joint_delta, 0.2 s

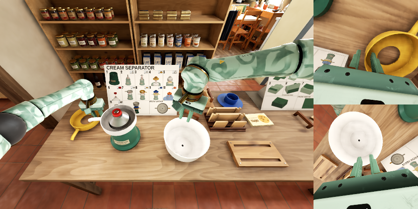R joints 114 29 -115 106 -104 83 -102, 456 -118 190, 0 0 -100, 49 87 0, 22. L joints 73 37 -77 55 102 -92 -130, 586 344 34, -1 0 -100, -8 100 0, 30. Torso joints 323. Base. Head 0 46. Camera 153 0 580, 70 0 -72, 0 -100 0

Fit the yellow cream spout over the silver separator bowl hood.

L497497501494495506495500 B500500500
